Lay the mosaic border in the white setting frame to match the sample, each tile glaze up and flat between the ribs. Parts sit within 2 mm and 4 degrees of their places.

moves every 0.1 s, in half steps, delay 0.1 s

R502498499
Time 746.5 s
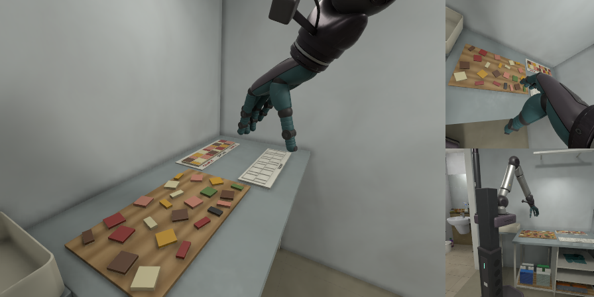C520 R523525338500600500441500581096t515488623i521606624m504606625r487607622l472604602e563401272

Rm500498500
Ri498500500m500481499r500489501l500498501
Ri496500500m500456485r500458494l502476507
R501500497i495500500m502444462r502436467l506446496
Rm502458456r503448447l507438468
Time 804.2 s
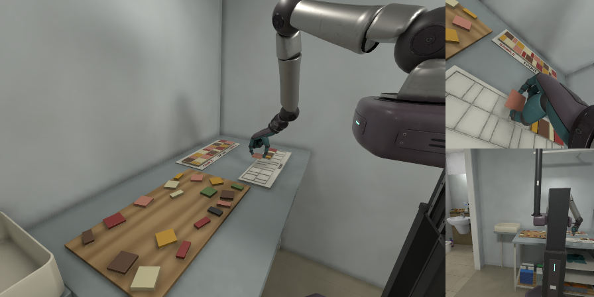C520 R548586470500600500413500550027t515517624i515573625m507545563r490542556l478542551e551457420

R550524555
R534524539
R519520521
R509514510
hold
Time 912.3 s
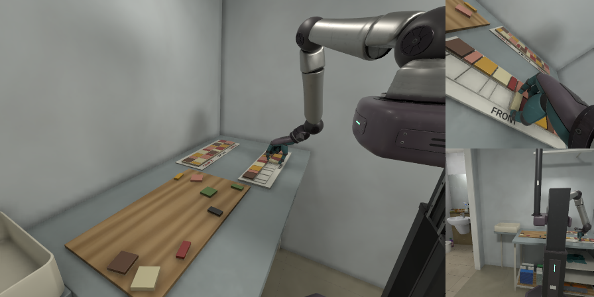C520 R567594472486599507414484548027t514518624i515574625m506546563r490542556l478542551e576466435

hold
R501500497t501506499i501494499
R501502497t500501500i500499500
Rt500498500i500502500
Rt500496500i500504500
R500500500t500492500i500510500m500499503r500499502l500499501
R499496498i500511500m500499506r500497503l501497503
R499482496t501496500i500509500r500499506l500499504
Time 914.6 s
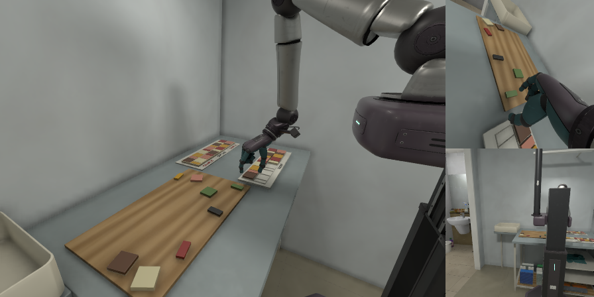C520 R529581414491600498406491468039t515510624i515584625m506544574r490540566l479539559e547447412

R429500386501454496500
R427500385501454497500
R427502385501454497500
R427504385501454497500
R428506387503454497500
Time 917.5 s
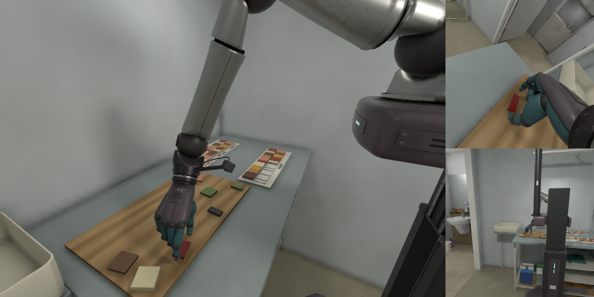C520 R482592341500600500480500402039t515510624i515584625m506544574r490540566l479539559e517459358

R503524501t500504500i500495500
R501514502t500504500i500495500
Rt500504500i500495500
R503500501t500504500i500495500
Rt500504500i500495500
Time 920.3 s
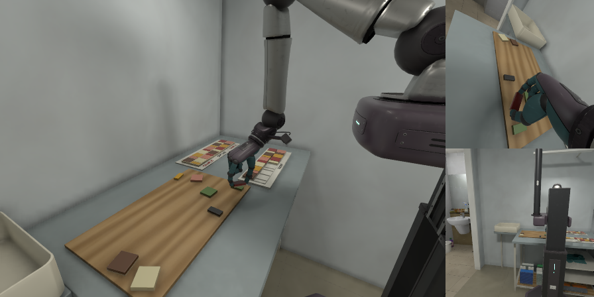C520 R520582398493600496409492459027t515518624i515574625m506545563r490542556l478542551e540446403

R568502600499546504500
R569504597499546504500
R568504598501546504500
R568506598501546504500
R569508597501546504500
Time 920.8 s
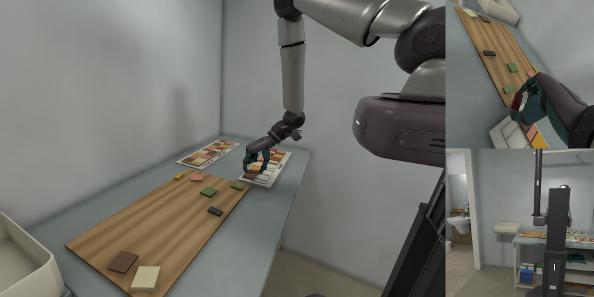C520 R535582420489599499401489493027t515518624i515574625m506545563r490542556l478542551e551449417

R569510597501546504500
R567512596501544504500
R566516592501544504500
R559520584501540504500
R550520570503536501500
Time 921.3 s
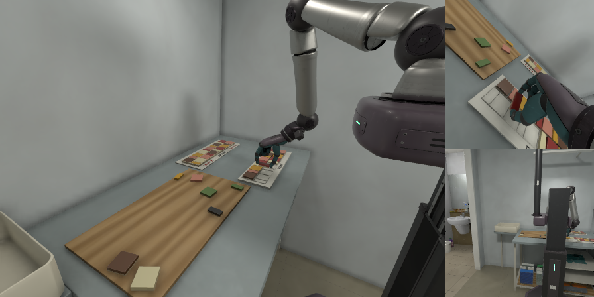C520 R550585443486599503405486528027t515518624i515574625m506545563r490542556l478542551e563454427

R538522553503526501500
R527520538503520501500
R517518520
R508514510
hold
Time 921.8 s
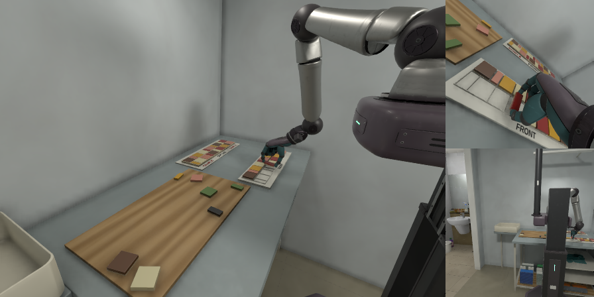C520 R558590455486599507413484546027t515518624i515574625m506545563r490542556l478542551e569459431

R502504499
hold
hold
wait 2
Rt500512498r500501500
R499498496
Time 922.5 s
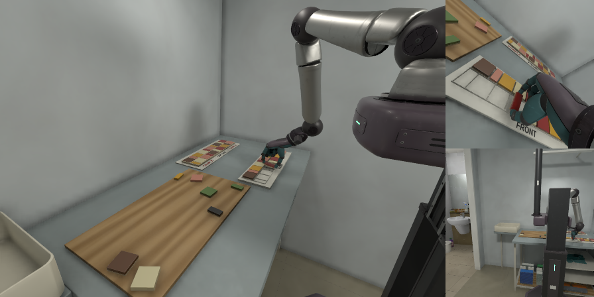C520 R558591456486599507413484547027t515518624i515574625m506545563r490542556l478542551e569461432

hold
R499498496
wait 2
R501504496
R501510496
R501512496
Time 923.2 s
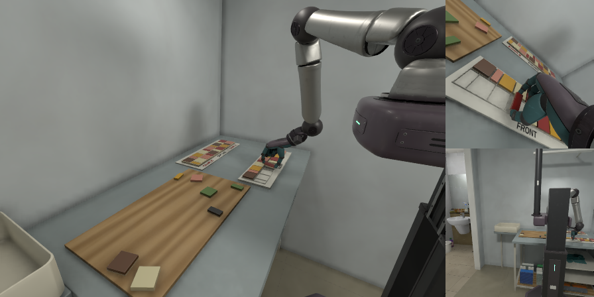C520 R558591455486599507413484547027t515518624i515574625m506545563r490543556l478542551e569461432

R501510497
hold
R501504497
hold
R501500497
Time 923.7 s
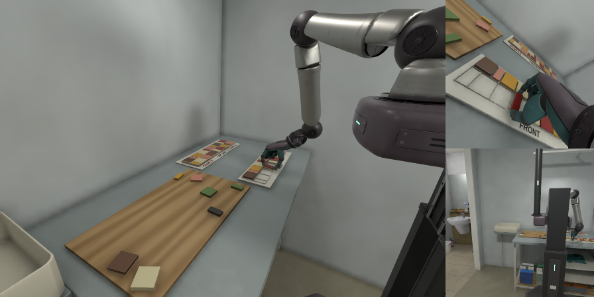C520 R558594455486599507413484547027t515518624i515574625m506545563r490543556l478542551e569463432

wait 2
R501500497t500506499i501494499
R501502497t500501500i500499500
Rt500498500i500502500
Rt500496500i500504500
Rt500492500i500510500m500499503r500499502l500499501
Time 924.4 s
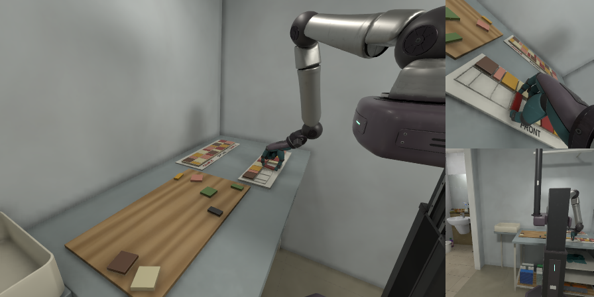C520 R558594455486599508413484547029t515516624i515575625m506545563r490543556l478542551e569463432

R501496497i500510500m500500506r500498504l501497503
R501484497t500495500m500500506r500499503l500498505
R496470495i500501500m500500506r500499506l500499503
R474454490499496498500t501500500m500499505l500500502
R446446482499490496500m500499504r500499505l501500502
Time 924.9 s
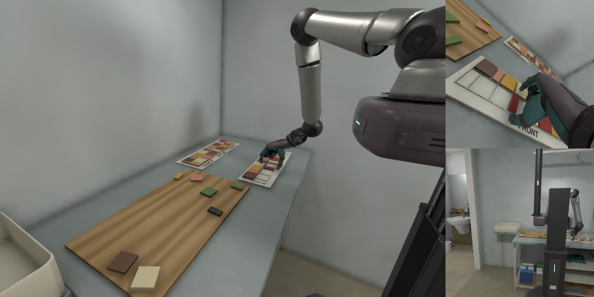C520 R557591454486599507413484547041t515509624i515585625m506544571r490541562l478539555e569461432

R415448473498484494500t500501500m500500503r500500502
R397458466496480495500r500500502
R385472462496480495500l500500502
R380480461498480494500
R380488459498480494500l500500502
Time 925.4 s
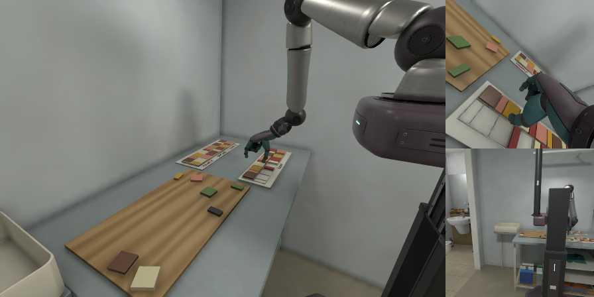C520 R537582448489599504407488535040t515510624i515584625m506544574r490541566l479539558e560449423

R380492459498480494500
R380498459498480494500
R380502459498480494500
R378506460500480494500
R380510461500480494500e453520465
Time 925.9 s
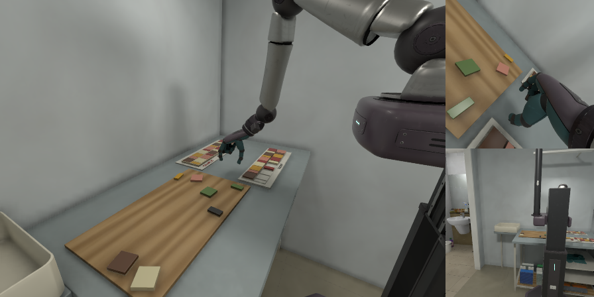C520 R509581439494600501402494520039t515510624i515584625m506544574r490541566l479539559e548447413

R383516462500480494500e454528469
R389520462500480494500e458536476
R405526468500482494500e462542481
R422528475499486496500
R448530483499492498500
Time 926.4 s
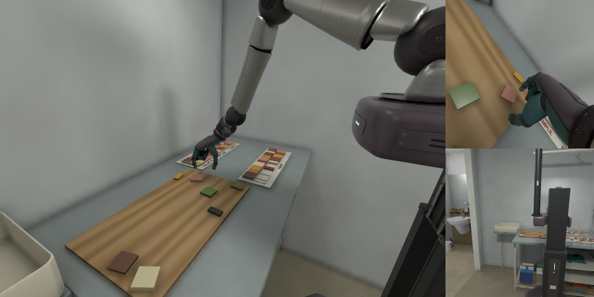C520 R485586431499600500400499505039t515510624i515584625m506544574r490541566l479539559e539453407

R467530490500494500500
R485524494
R495516497
hold
hold
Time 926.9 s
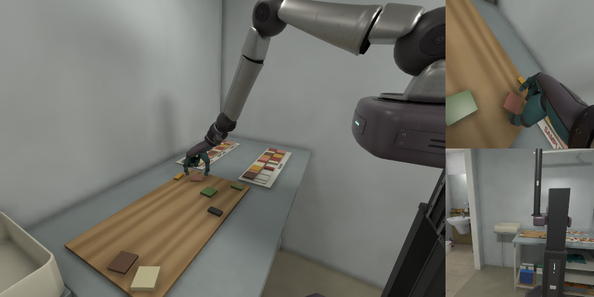C520 R479592429500600500400500501039t515510624i515584625m506544574r490541566l479539559e535461406

hold
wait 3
R504498501
hold
hold
hold
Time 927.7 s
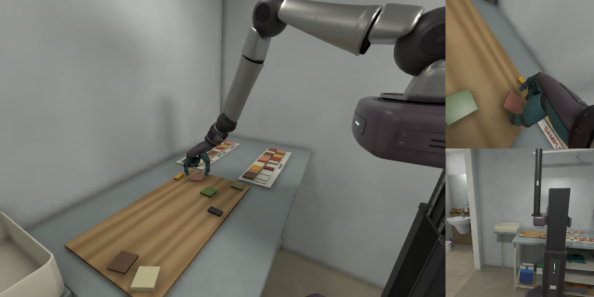C520 R479592429500600500400500502039t515510624i515584625m506544574r490541566l479539559e535461406

R502514499t500505500i500495500
R502526499
R502524499i500495500
R502512499t500504500i500495500
R502502499i500495500
R502500499t500504500i500495500
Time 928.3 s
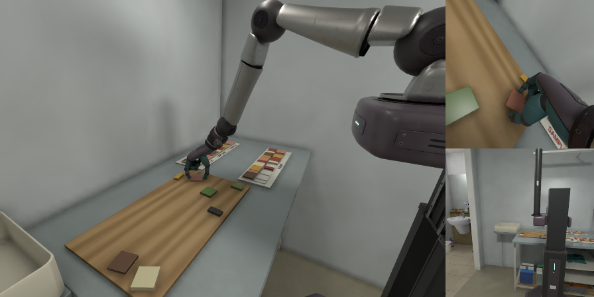C520 R479596429500600500400500501032t515515624i515578625m506544574r490541566l479539559e534464406

Rt500504500i500495500
Rt500499500i500499500
Rt501504499i501495499m500500499
Rt501508499i501491498m500500497r500500497l500500498
Rt501512499i501488498l501500497
R502496499m500500497r500500497
R504484499t501512498i501489498m500500497r500500497l501501497
R509470501500502500500m500500497r500500497
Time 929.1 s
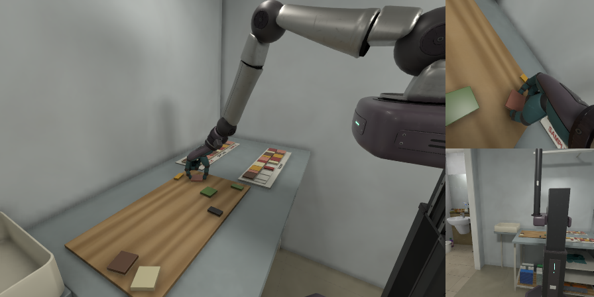C520 R479596429500600500400500502026t515517624i515574625m506544571r490540563l479539557e534465406

R532452507501508502500m500500497l500500498
R561442514501514504500m500500497r500500497l500500498
R593446520500518506500
R615456524500520506500m500500497r500501497l500501498
R627470528500522506500
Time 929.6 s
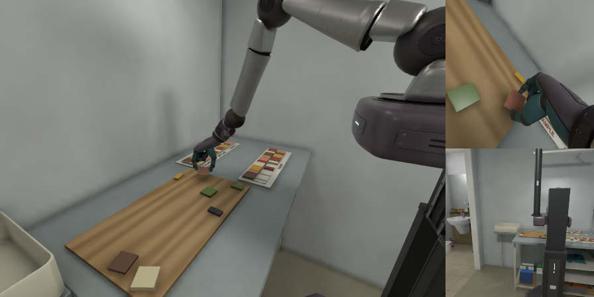C520 R488586431498600500400498509026t515518624i515574625m506544567r490540559l479540553e539454407

R629480529501522508500t500512498m500500497r500501498l500501498
R632488531501522508500
R631494529502522508500
R631500529502522506500m500501499r499501499l500501500
R631506529502522506500
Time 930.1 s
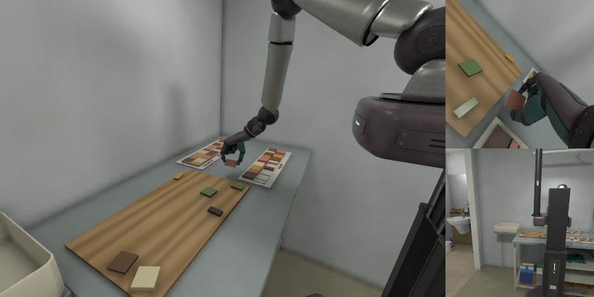C520 R516582438492600502404491525026t515518624i515574625m506544563r490541557l478541551e548447413

R629512528502522506500e544522545
R624518527502522508500
R611524523502520506500
R592528518502518506500
R566530514503512503500
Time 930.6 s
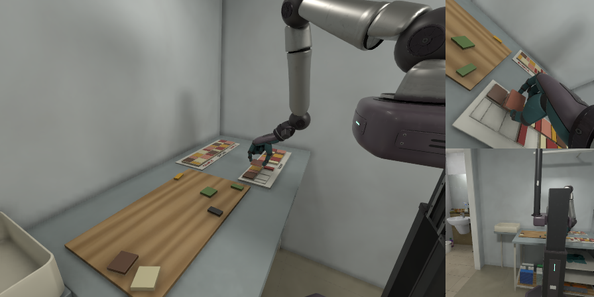C520 R544585445487599506410486541027t515518624i515574625m506545562r489542556l478542551e559452424

R543528509503508501500
R524522503
R513516500500502500500
hold
hold
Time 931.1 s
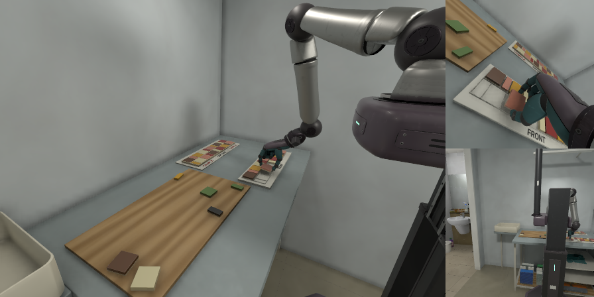C520 R553590447486599507413484547027t515518624i515574625m506545562r489542556l478542551e564460429

hold
hold
hold
R499500498
R499500496
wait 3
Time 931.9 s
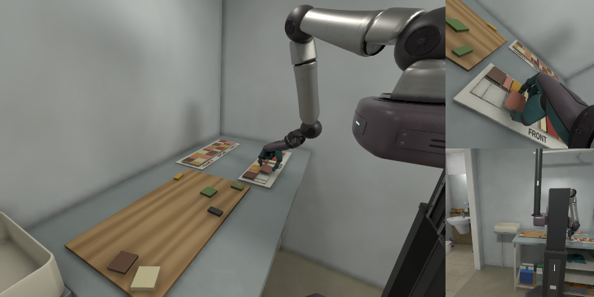C520 R553591447486599507413484547027t515518624i515574625m506545562r489542556l478542551e563460429

R502504499
R502510499
R502512499
R501508497
R501504497
R501502497
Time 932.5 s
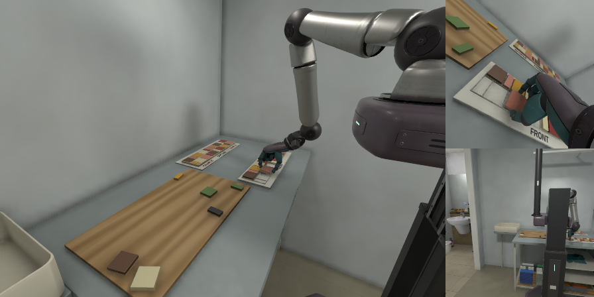C520 R553593447486599507413484547027t515518624i515574625m506545562r489542556l478542551e564462429

hold
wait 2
R501502497t501506499i501494499
R504504499t500499500i500499500
Rt500498500i500502500
R502500499t500496500i500504500
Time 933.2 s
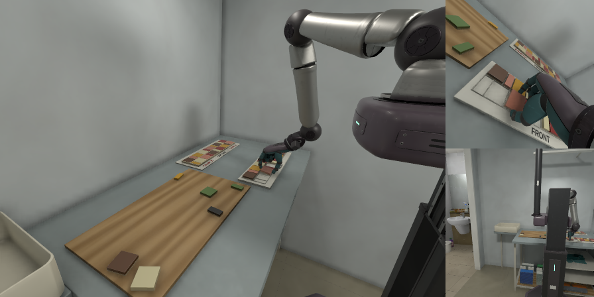C520 R553594447486599507413484547028t515517624i515574625m506545562r489542556l478542551e564463430

Rt500493500i500509500m500499503r500499502l500499501
R499494498i500510500m500499507r501497503l501498505
R499482496t500496500m500499509r500499506l500499503
R496468489i500502500r500499504l501498505
R481458466500496500500i500499500m500500505r500500503l501499504
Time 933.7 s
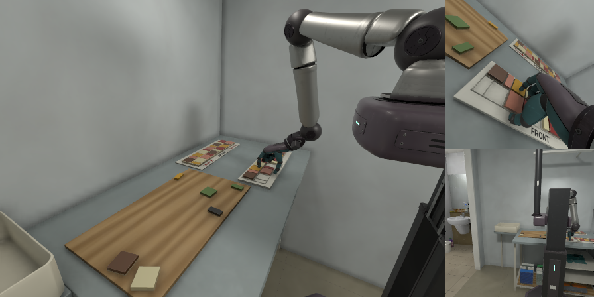C520 R553593447486599507413484547040t515510624i515585625m506543569r490540559l478540555e564462430

R460454441499494498500r500500502
R441460414499490498500r500500502
R430466401499488496500m500500501r500500502l500500502
R426476394497486497500r500500502
R423480393497486497500r500500502l500500501
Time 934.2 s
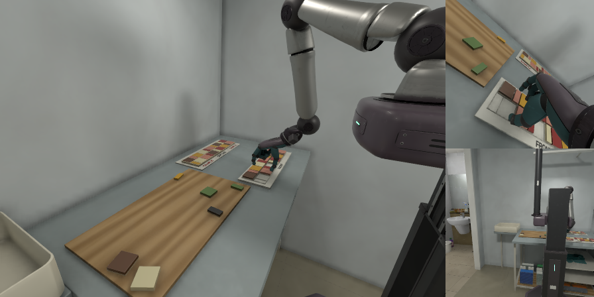C520 R544584434487599506410486542040t515509624i515584625m506543574r490540564l479539559e557453422

R424486390499488496500
R424488390499488496500e432482427
R424492390499488496500
R424492390499486496500
R424494390499486496500
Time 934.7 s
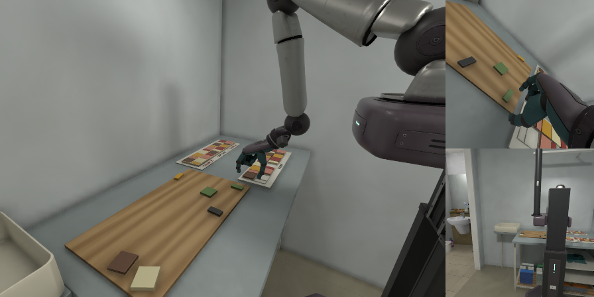C520 R527581409490599504406489533040t515509624i515584625m506543574r490540566l479539560e542448407

R424496390499486496500
R424498390499488496500
R425498392499488496500
R425500392499488496500
R425502392499486496500
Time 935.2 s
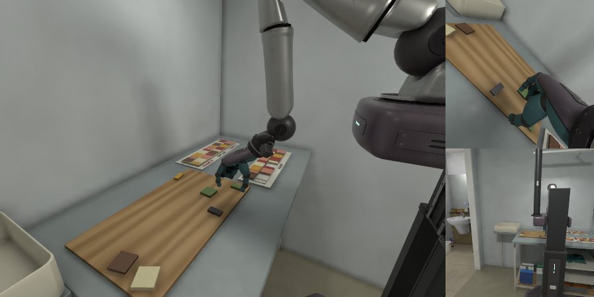C520 R509581385493600502403492524040t515509624i515584625m506543574r490540566l479539560e531445388

R424504390499486498500
R424504390499488498500
R425504392499488496500
R425506392499488496500
R425508392499486496500
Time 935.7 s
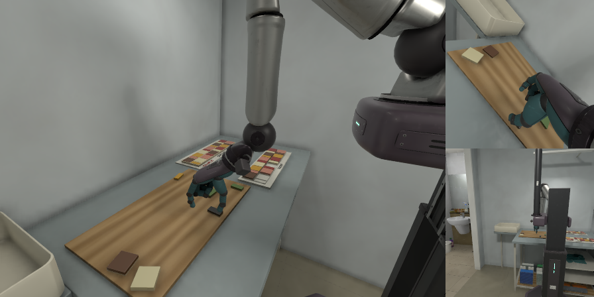C520 R492582360495600501401495514040t515509624i515584625m506543574r490540566l479539560e524444368

R427512391499486496500
R427514393499486498500
R429516397499488498500
R437520409499490498500
R447522422499490498500
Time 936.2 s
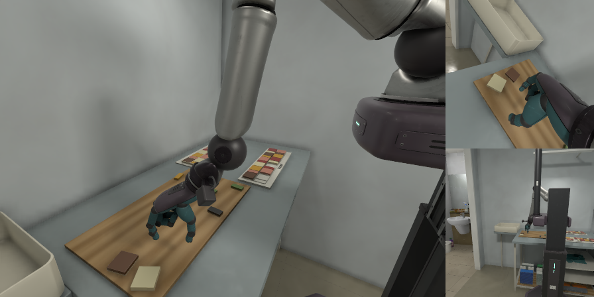C520 R475585336498600500400498504040t515509624i515584625m506543574r490540566l479539560e521448348

R461524443
R472522461500496500500
R487520479
R496514493
R502508499
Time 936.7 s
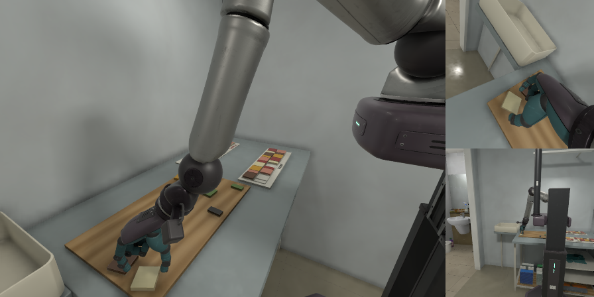C520 R466591323500600500400500499040t515509624i515584625m506543574r490540566l479539560e520455337

hold
hold
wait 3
R505498503
hold
hold
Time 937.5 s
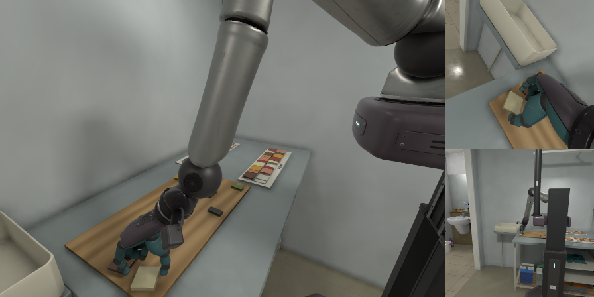C520 R466592323500600500400500499040t515509624i515584625m506543574r490540566l479539560e520457337

hold
R503512501t500505500i500495500
R503524501
R503524501t500505500i500495500
R503514501t500504500i500495500
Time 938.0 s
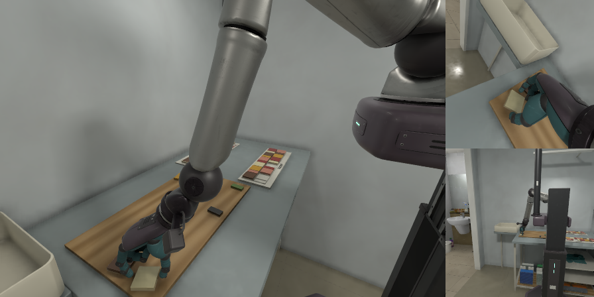C520 R466595323500600500400500499034t515513624i515580625m506543574r490540566l479539560e519458337

Rt500503500i500495500
Rt500504500i500495500
Rt500504500i500495500
Rt500499500i500499500
Rt501504500i501496500m500500499l500500499
Rt501508499i501491499m500500497r500501498l500500497
Rt501512499i501489498r500500497l501500497
R503496501i501489498m500500497
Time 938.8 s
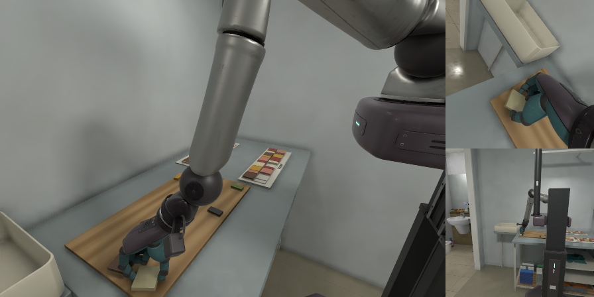C520 R466596323500600500400500499027t515517624i515574626m506543573r490540565l478539559e519460337

R503484503t501513498i501488497m500500497r500500497l501501498
R507470508i501488498m500500497r500500497l501501498
R523456531501504502500m500500497l500500498
R544450557501508502500m500500497r500500497l500500498
R563454583501510502500
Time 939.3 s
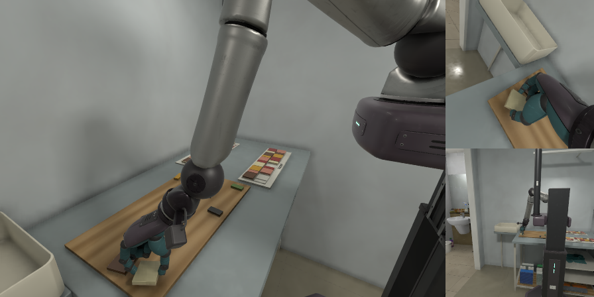C520 R468592325499600500400499499026t515518624i515574625m506543568r490540561l479540555e520456339

R573462596499512504500t500511498m500500497r500501497l500501498
R578472603499514504500
R579480607499514504500
R581484606501514504500t501512498m500501498r500501498l500501498
R581488606501514504500
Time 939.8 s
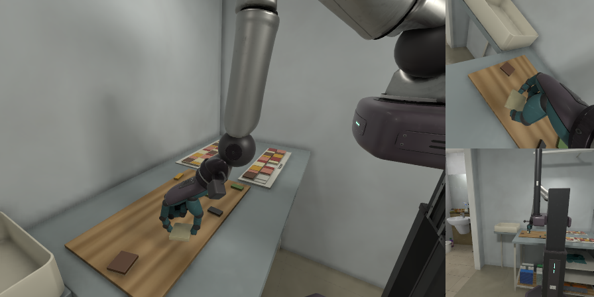C520 R482584346496600500400496509026t515518624i515574625m506544564r490541558l478541552e522446355

R581490606501514504500
R581492608499514504500m500501499r499502499
R581494608499514504500
R581496608501514504500
R581498606501514504500
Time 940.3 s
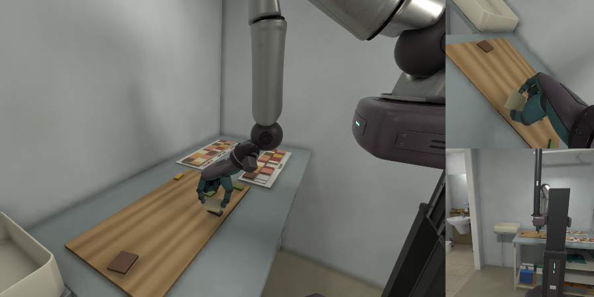C520 R500582370493600501402493520027t515518624i515574625m506545562r490543556l478542551e526445375

R581498606501514504500
R581500608501514504500
R581502608501514504500
R581504608501514504500
R581506606501512504500
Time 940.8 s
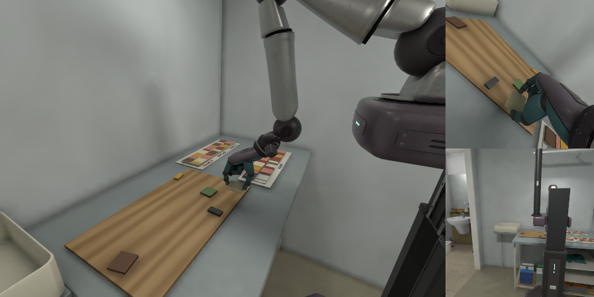C520 R517582394490599503405490530027t515518624i515574625m506545562r490543556l478542551e533448395

R581508606501514504500
R581510606501514504500
R578514605501514504500
R575516602501512504500
R569520589503512503500
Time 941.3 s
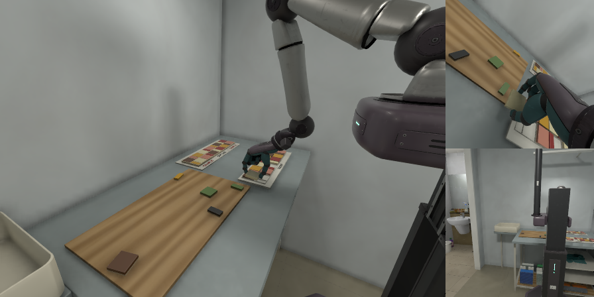C520 R535584418488599505409487540027t515518624i515574625m506545562r490543556l478542551e545452413

R558520576503510503500
R543522555503508501500
R530522541501506502500
R518520524
R510514511
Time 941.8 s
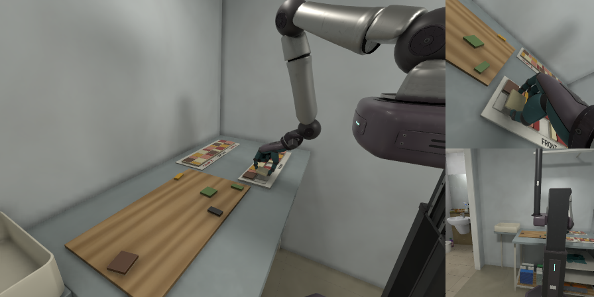C520 R547589435486599507413484546027t515518624i515574625m506545562r490543556l478542551e554459423

hold
R502502499
hold
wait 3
R499498496
hold
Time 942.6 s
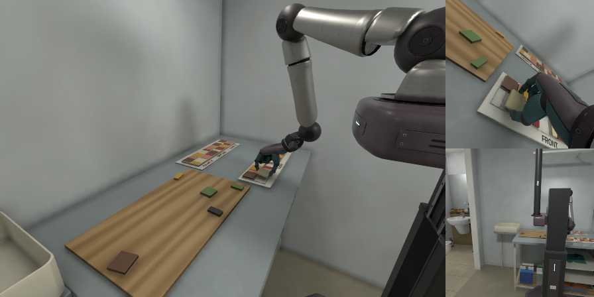C520 R548591436486599507413484547027t515518624i515574625m506545562r490543556l478542551e555461424

hold
hold
R501506497
R501512497
R501514497
R501510497
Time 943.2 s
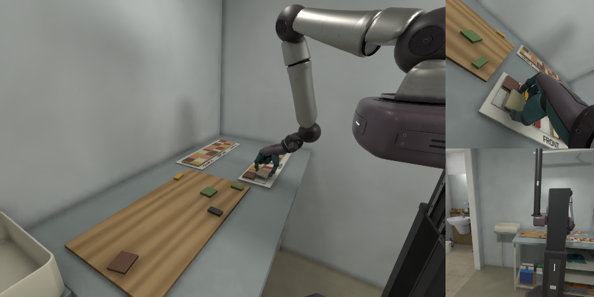C520 R547592436486599507413484547027t515518624i515574625m506545562r490543556l478542551e555462425

hold
R501502497
R502500499
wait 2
R502502499t500509499i501491499
Rt500503500i500497500
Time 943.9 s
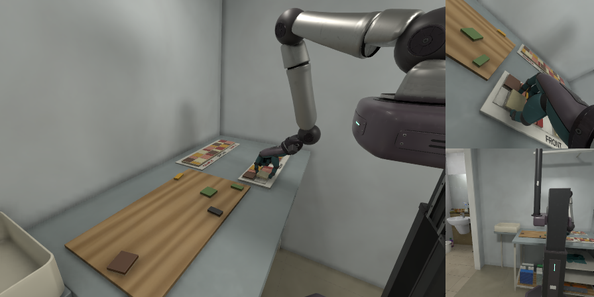C520 R547594436486599507413484547027t515518624i515574625m506545562r490543556l478542551e555464425

R502502499t500499500i500501500
Rt500497500i500503500
R502500499t500495500i500505500
R501496497t500492500i500510500m500499505r500498504l500499504
R501482496t500494500i500510500m500498507r500499504l500499503
